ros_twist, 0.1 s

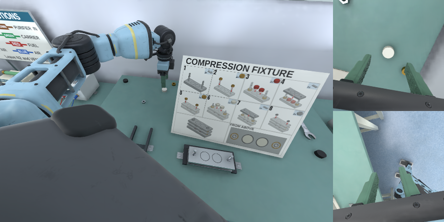R 339 -371 172, 1 -1 -100, -87 -49 -1, 41. L 603 396 67, 0 -1 -100, 87 48 -1, 68. Base. Head 39 50. Camera 180 48 470, 50 40 -76, 62 -78 0

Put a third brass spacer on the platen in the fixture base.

right_twist: {linear: {x: 0.000, y: 0.000, z: 0.000}, angular: {x: 0.00, y: 0.00, z: 0.00}}
right_gripper: {position: 0.041}
left_twist: {linear: {x: 0.169, y: -0.014, z: -0.036}, angular: {x: 0.00, y: 0.00, z: 0.00}}
left_gripper: {position: 0.068}
cmd_vel: {linear: {x: 0.000, y: 0.000}, angular: {z: 0.00}}
head: {pan: 0.00, tilt: 0.00}
